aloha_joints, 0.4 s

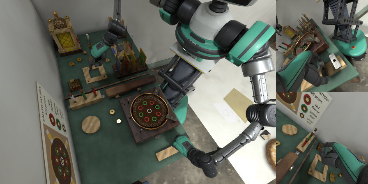R joints 123 70 -123 120 57 -69 79, 499 -295 191, -1 -1 -100, 93 -37 0, 0, tips 33 78 95, 28 110 121, 5 40 64, -10 37 58, -22 37 54. L joints 54 52 -55 73 104 -88 -100, 469 292 38, 1 -1 -100, 36 93 0, 34, tips 15 -14 125, 16 -80 126, 6 -44 68, -10 -40 60, -21 -39 54. Torso joints 264. Base. Camera 755 188 805, -40 -31 -86, -71 70 8
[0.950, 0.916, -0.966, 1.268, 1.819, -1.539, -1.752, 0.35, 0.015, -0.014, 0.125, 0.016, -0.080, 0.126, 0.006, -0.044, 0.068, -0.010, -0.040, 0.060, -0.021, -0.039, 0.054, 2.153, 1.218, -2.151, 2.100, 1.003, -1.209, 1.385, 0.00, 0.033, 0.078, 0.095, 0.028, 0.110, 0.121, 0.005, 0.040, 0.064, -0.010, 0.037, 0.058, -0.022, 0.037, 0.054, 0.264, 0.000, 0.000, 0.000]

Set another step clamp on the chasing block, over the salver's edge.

[0.954, 0.919, -0.964, 1.274, 1.821, -1.543, -1.746, 0.20, 0.017, -0.035, 0.120, 0.017, -0.059, 0.121, 0.006, -0.044, 0.064, -0.010, -0.040, 0.058, -0.021, -0.040, 0.052, 2.154, 1.219, -2.151, 2.100, 1.003, -1.209, 1.384, 0.00, 0.033, 0.077, 0.095, 0.029, 0.110, 0.121, 0.005, 0.040, 0.063, -0.010, 0.037, 0.058, -0.022, 0.038, 0.055, 0.264, 0.000, 0.000, 0.000]
